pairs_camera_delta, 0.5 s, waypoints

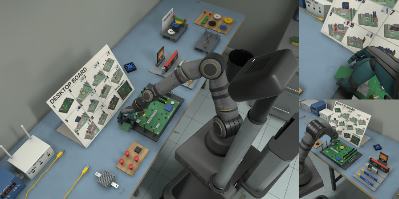R -119 122 1325, -12 88 46, -92 -28 29, 32, tips 13 8 104, 13 70 105, 5 37 63. Base. Camera 1157, 0 -61 -79

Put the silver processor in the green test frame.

position x=+0 y=+11 z=+15 rotation rx=+0.1 ry=+0.0 rz=+0.0 grip=+1 thumb thumb_x=+0 thumb_y=+0 thumb_z=+0 index index_x=+0 index_y=+0 index_z=+0 middle middle_x=+0 middle_y=+0 middle_z=+0 | base forward=+0 left=+0 turn_left=+0.0
